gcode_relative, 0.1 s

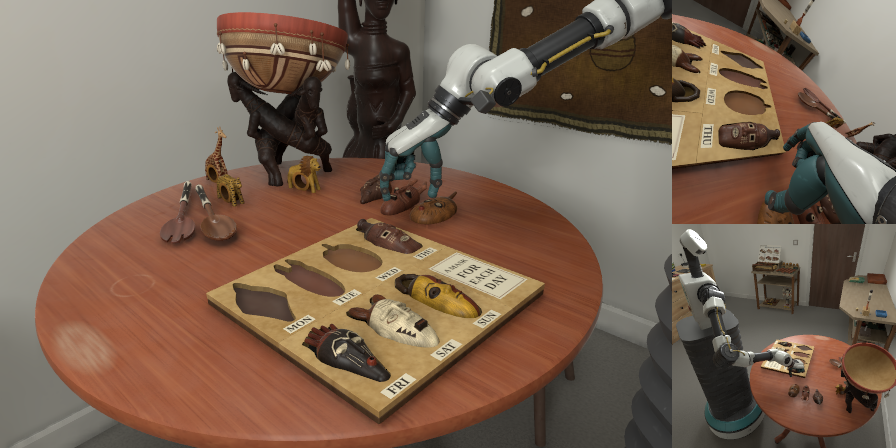R 343 -493 75, 1 0 -100, 100 2 1, 43, tips 15 7 124, 15 86 125, 7 44 74, -10 41 66, -21 39 60. Base. Camera 526 381 436, -6 -90 -42, -100 8 -4

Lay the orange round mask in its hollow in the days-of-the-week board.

G91 G1 X-8.1 Y-8.0 Z0.2 A-0.1 B0.1 C-5.3 S43.0
